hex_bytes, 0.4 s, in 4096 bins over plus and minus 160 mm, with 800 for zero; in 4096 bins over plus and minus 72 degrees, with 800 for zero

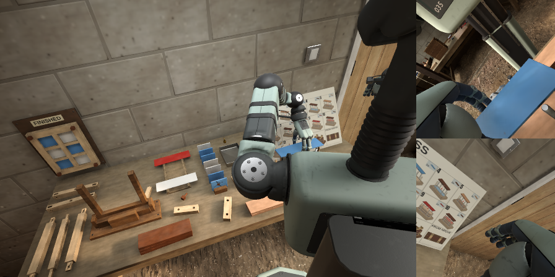R 594 453 744, 0 100 1, 23 -1 97, 81, tips 13 -10 103, 18 89 104, 3 90 105, -11 90 102. L 322 613 682, -1 100 -3, -26 3 96, 52, tips 13 -5 105, 20 -69 105, 5 -69 105, -9 -35 51. Base. Camera 779, -7 61 79, 99 12 0

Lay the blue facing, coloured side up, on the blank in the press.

8008008008008008000008008008008008008008008008008008008007FF80984380080080089E8008008008008008008007F0806800800800800800800
